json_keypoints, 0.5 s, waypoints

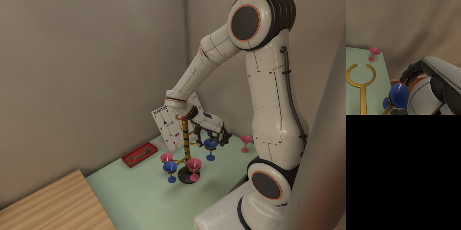R 426 -98 247, 1 -6 -100, -51 -86 5, 77, tips 22 17 176, 34 116 178, 9 115 177, -14 58 91, -31 56 82. Base. Camera -106 367 790, 78 -41 -48, -51 -86 -9
{"arm": {"points": [425.3, -91.5, 366.7, 450.7, -56.5, 244.7, 401.6, -140.2, 249.1], "thumb": [21.6, 17.1, 176.5], "index": [33.7, 115.6, 178.2], "middle": [8.7, 115.4, 177.4], "ring": [-14.3, 57.6, 91.1], "little": [-30.6, 56.1, 82.3]}, "base": [0.0, 0.0, 0.000]}

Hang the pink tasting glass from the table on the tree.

{"arm": {"points": [425.9, -93.6, 382.1, 452.0, -57.4, 260.0, 401.6, -143.5, 264.5], "thumb": [21.7, 16.2, 176.5], "index": [33.7, 117.1, 178.2], "middle": [8.7, 116.9, 177.4], "ring": [-14.3, 57.6, 93.4], "little": [-29.8, 55.1, 84.3]}, "base": [0.1, -0.1, 0.000]}
